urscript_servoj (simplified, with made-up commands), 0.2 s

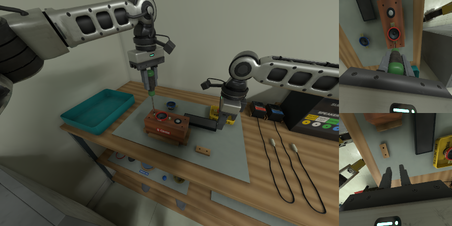R joints 97 47 -93 107 96 -91 -9, 424 -186 993, 0 0 -100, 93 -36 -1, 22. L joints 108 16 -92 66 -76 99 -82, 522 75 1101, 1 -1 -100, -74 68 -1, 29. Torso joints 412. Base. Head 0 40. Camera 124 0 1295, 77 1 -64, 1 -100 0
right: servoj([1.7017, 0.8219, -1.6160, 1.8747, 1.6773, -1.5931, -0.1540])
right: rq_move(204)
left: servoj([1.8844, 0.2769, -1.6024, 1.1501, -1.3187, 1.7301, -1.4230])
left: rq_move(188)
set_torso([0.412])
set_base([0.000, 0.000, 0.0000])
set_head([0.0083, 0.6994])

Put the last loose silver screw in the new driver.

right: servoj([1.7016, 0.8198, -1.6158, 1.8703, 1.6783, -1.5942, -0.1562])
left: servoj([1.8542, 0.2827, -1.5707, 1.1579, -1.3570, 1.7467, -1.9512])
left: rq_move(255)
set_base([0.000, 0.000, -0.0002])
